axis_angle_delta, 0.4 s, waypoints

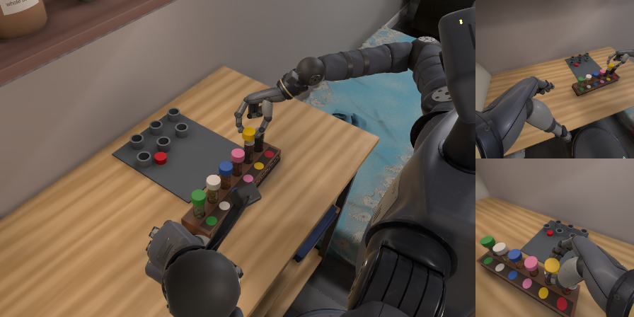R 506 -205 154, -4 54 -84, 100 8 1, 30, tips 15 23 124, 24 68 125, 6 68 125, -10 42 56, -22 41 51. L 333 286 363, -12 -50 -86, -99 10 8, 96, tips 15 12 123, 21 -106 124, 4 -106 125, -13 -107 122, -28 -104 102. Base. Camera 144 569 907, 32 -63 -71, -87 -50 5

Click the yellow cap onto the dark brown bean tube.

right position: -0.8 0.3 -0.7; rotation: 0.59 0.65 0.47 0.6; gripper: 1.5; thumb: 0.1 1.0 -0.2; index: -0.1 -0.5 -0.1; middle: 0.0 -0.4 -0.1; ring: 0.0 0.1 0.0; little: 0.0 0.0 0.0
left position: 0.1 0.0 0.0
base: 0.0 0.0 0.0
